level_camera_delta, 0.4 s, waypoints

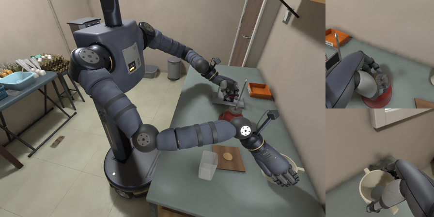R 410 510 290, 61 77 21, 33 0 -94, 86, tips 15 -3 125, 20 100 126, 4 95 126, -12 94 121, -27 94 107. L 340 456 624, 21 65 -73, -95 -2 -30, 15, tips 15 -26 124, 15 -68 125, 7 -43 70, -10 -41 63, -22 -39 57. Base. Camera 1428, -1 64 77, 100 2 0

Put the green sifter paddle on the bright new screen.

R500500500500500500485t502527502i499484503m500489499l499501500 L440527453502517499505t500504500i500497500m500500505r500500502l500500503 B500500500
